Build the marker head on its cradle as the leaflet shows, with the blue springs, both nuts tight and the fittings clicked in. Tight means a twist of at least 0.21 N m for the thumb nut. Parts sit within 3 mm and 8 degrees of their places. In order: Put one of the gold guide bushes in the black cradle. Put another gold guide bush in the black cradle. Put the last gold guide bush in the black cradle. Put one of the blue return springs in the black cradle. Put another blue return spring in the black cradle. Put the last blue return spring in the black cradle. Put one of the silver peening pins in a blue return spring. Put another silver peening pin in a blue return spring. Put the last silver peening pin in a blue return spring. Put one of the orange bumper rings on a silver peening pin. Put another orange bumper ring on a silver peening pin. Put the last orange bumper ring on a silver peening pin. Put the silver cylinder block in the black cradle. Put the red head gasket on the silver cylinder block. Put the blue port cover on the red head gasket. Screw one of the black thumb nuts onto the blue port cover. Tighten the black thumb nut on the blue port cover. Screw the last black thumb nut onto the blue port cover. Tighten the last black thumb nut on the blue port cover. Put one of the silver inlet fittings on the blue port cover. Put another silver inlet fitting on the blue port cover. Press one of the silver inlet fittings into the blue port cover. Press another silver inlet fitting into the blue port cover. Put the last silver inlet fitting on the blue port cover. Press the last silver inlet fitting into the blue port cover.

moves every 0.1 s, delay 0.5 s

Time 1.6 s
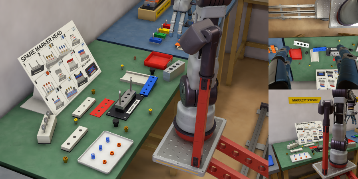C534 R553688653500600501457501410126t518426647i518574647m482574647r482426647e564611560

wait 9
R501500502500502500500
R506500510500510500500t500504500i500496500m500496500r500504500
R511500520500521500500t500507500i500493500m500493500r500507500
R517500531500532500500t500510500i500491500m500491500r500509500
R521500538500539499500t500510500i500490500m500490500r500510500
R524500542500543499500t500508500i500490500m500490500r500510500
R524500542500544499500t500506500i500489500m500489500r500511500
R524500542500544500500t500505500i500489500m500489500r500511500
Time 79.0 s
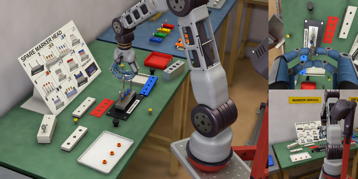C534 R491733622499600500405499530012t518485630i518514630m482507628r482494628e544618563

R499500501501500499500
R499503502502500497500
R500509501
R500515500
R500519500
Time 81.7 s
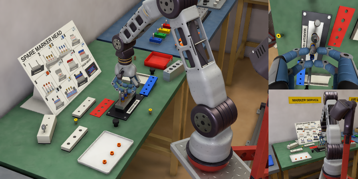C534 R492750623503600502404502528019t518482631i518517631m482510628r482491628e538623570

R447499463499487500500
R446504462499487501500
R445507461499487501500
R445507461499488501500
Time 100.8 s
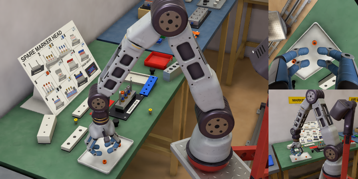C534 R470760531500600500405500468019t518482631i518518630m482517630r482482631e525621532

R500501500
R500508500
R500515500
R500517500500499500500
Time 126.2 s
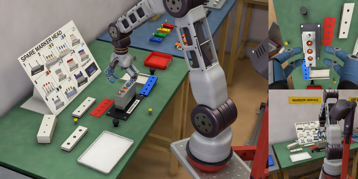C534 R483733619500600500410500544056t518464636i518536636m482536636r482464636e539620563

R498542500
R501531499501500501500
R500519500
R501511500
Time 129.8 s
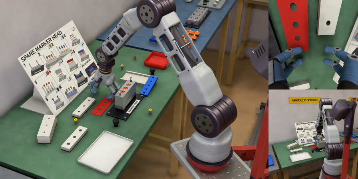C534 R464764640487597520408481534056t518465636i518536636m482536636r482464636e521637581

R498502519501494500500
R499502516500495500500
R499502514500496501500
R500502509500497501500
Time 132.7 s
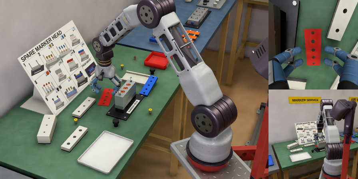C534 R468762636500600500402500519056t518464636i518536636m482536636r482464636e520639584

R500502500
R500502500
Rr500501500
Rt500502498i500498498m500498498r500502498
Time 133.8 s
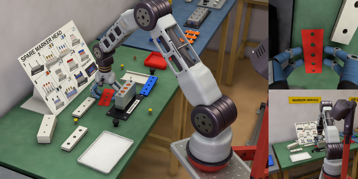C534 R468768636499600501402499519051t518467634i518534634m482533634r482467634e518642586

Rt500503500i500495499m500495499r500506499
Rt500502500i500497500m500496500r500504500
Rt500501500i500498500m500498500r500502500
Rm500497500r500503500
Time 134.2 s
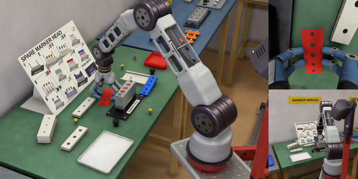C534 R468768636500600501402500519044t518469634i518529633m482529633r482470634e517642586

Rt500503499i500496499m500495499r500505499
R500503500i500495499
R500495500t500504497i500494497m500494497r500506497
R500483500
R500464500r500506496
R501451500m500494497
R502445498
R506446495499501500500r500506498
R519456486500506500500
R533469476500511500500
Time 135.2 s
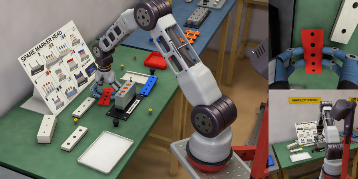C534 R468763636500600501402500519044t518469633i518529632m482529633r482470633e520639583

R542482469500514500500
R543491469499514500500
R534499475499511499500
R522503484500508499500
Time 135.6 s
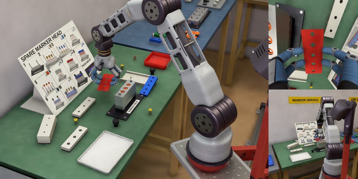C534 R470741634500600500402500520044t518469632i518530632m482530632r482470632e529629575

R511505492
R506502496500502500500
hold
hold
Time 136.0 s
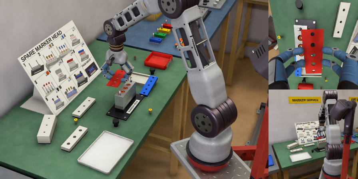C534 R486735622499600500407499538044t518469632i518530632m482530632r482470632e542619564

hold
hold
R500502500
R500504501
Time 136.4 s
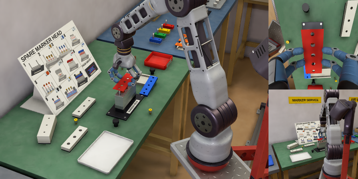C534 R491736618500600501410499543044t518469632i518530632m482530632r482470632e544618562

R500505501
R500505500
R499504500
hold
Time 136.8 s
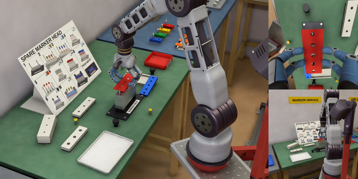C534 R491736618500600501410500543044t518469632i518530632m482530632r482470632e543618562

R500501500
R501501499
R501502500
R500503500
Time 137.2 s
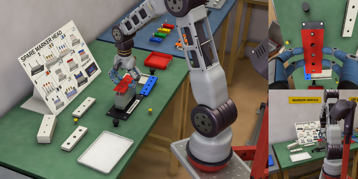C534 R491738619500600500410500543044t518469632i518529632m482530632r482470632e542619563

hold
hold
hold
hold
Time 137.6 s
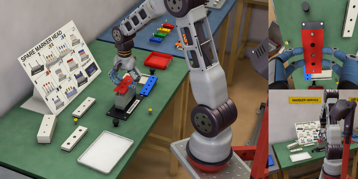C534 R491739619500600501410500543044t518469632i518529632m482529632r482470632e542619563

R500504500
R500508500
R500510500
R500509500
R500506500
hold
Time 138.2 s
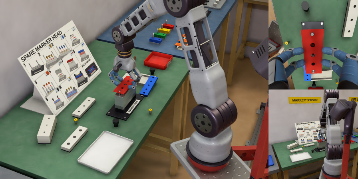C534 R491739619500600501410500543044t518469632i518529632m482529632r482470632e542619564

hold
Rr500506499
Rt500500503i500500504m500500504r500500504
Rt500487512i500515513m500515513r500485513
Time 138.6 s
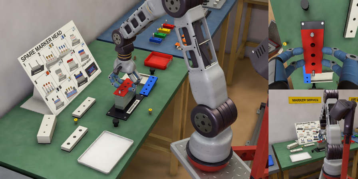C534 R491743619500600500410500543044t518469632i518529632m482529632r482470632e540620565

Rt500467515i500534515m500534515r500467515
Rt500464510i500540509m500540509r500460509
Rt500476502r500473502
Rt500488499i500513499r500487499
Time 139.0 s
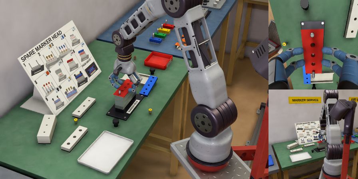C534 R491743619500600501410500543044t518469633i518529633m482529633r482470633e540620565

Rt500494499m500504500
hold
R500499501t500504500i500498500m500498500r500502500
R500493501t500508500i500494500m500493500r500506500
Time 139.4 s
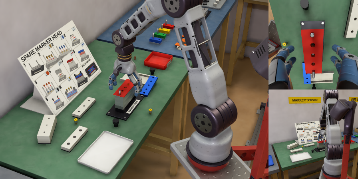C534 R491744619500600501410500543122t519432648i518570647m482570647r482430647e540620565

R500487500t500511500i500491500m500491500r500508500
R501480501t500510500i500490500m500490500r500509500
R502477503t500507500i500490500m500490500r500510500
R504473504t500505500i500490500m500490500r500511500
R505473507t500504500i500489500m500489500r500511500
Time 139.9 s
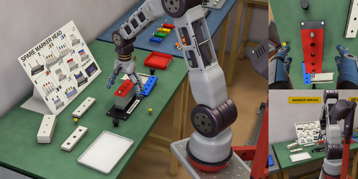C534 R491743619500600501410500543123t519431647i518571647m482570647r482429647e541620565

R511484515t500505500i500489500m500489500r500511500
R518498524t500506500i500489500m500489500r500511500
R522508529t500507500i500489500m500489500r500511500
R522511529t500508500i500489500m500489500r500511500
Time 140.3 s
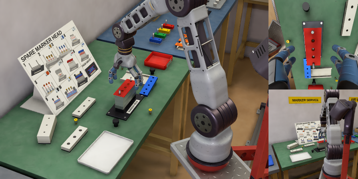C534 R492733620500600501410500543100t519442647i518558647m482558647r482441647e545618561

R522512529t500508500i500495500m500496500r500504500
R522513529500499500500t500508500i500495500m500495500r500505500
R522513529t500508500r500504500
R521514528t500499499i500496499m500496499r500504499
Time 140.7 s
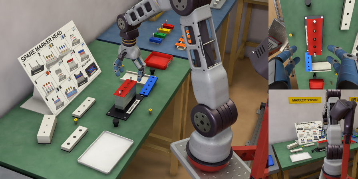C534 R498730628500600500410500543079t519449647i518544647m482544647r482455647e547618564

R521514527t500503499i500491498m500491498r500510498
R520517526t500503500i500499500m500500499r500501500
R519520525i500498500m500498500r500502500
R516521522500499500500t500503500i500504501m500504501r500496501
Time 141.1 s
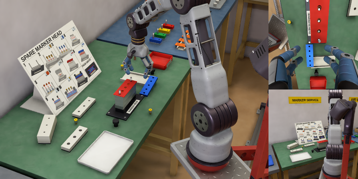C534 R507736640500600500409500542062t519460647i518537647m482537647r482462647e548621572

R511519514
R505517505t500501500
R501514501
R500511500
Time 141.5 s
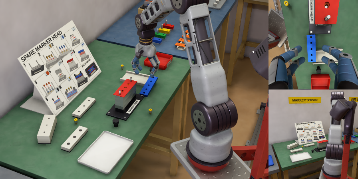C534 R516742651500600500409500542054t519463647i518533646m482533646r482467646e548625581

R500507500
R500505500
hold
hold
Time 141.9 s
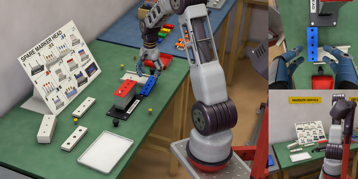C534 R519750655500600500409500541055t519464647i518536647m482536647r482464647e548628587

hold
R500504499504500499500t500503500i500497500m500497500r500503500
R500508499508501497500t500504499i500494499m500494499r500506499
R501510498511501496500t500501500i500499500m500499500r500501500
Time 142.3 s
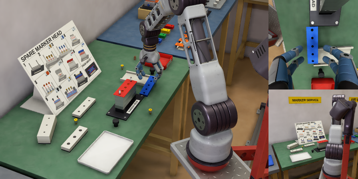C534 R519752655500600500409500541055t519464647i518536647m482536647r482464647e548629588

R501511498511500496500t500501500i500498500m500498500r500502500
R500511498508500497500i500500501m500500501r500499500
R500511499
R501510500501500500500
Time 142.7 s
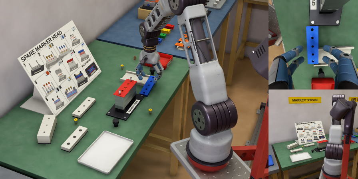C534 R519754655502600505409499542051t519467646i518533646m482533646r482467647e547628587

R501510500
R500507500
R500504500r500501500
R500502500
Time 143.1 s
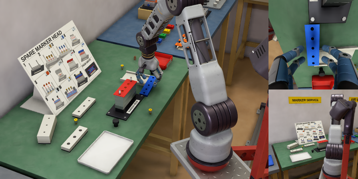C534 R519758654506599516409498542049t519467646i518532647m482532647r482467646e545628585

hold
hold
hold
Rt500503500i500496499m500496499r500503500
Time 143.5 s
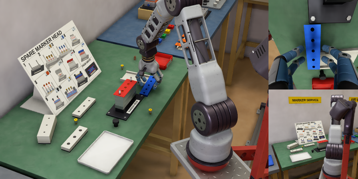C534 R519761654505599516409498542049t519467646i518532647m482532647r482467646e544629587

Rt500507500i500494499m500494499r500507500
Rt500510500r500510500
Rt500505500i500495500m500495500r500505500
Rt500501500i500500501m500500501r500501500
Rt500505498i500491498m500491498r500507498
Rt500510496i500484495m500484495r500515495
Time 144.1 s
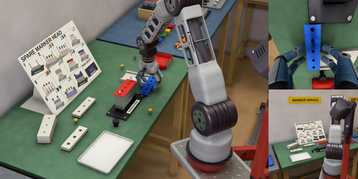C534 R519761654505599516409498542042t519471646i518529646m482529646r482470646e544629587

Rt500514495i500479493m500479493r500520493
R500495500
R500486500t500513496
R500474500
R500463500
R500454500
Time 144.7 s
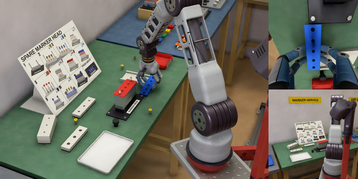C534 R519761654505599516409498542035t519475646i518526646m482526646r482475646e544629587

R499449500
R494452494
R486460483498500500500
R478473473496500501500
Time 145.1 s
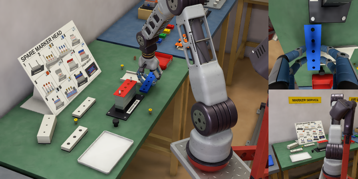C534 R520752654505599516409498542035t519475646i518526646m482526646r482475646e547626582

R472487466494500502500
R468496461494501502500
R467500459494501502500
R468500460494500502500
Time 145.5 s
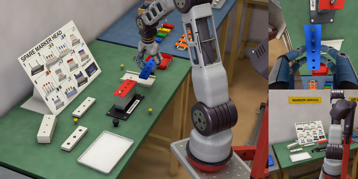C534 R517733651505599516409498542035t519475646i518526646m482526646r482475646e551620571

R468501461494500502500
R473503467495501502500
R482506478496501502500
R491506488497500501500
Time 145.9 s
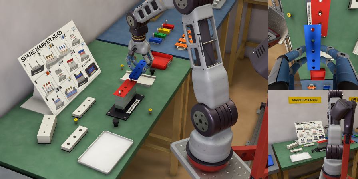C534 R504729636503600508410499543035t519475646i518526646m482526646r482475646e549618565

R495504494
R498502498
hold
R500500500
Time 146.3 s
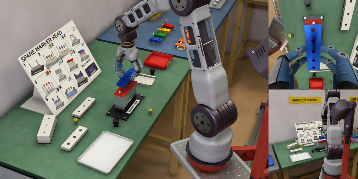C534 R493731622500600502410500543035t519475646i518526646m482526646r482475646e546617561

hold
hold
R500502500499500501500
R500505501
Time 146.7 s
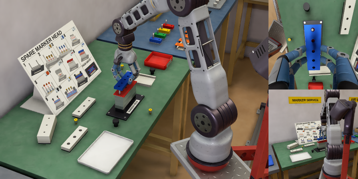C534 R492732621500600500410500543035t519475646i518526646m482526646r482475646e545618562

R501506501
R501506500
R500507499
R500510500
R500511500
R500510500
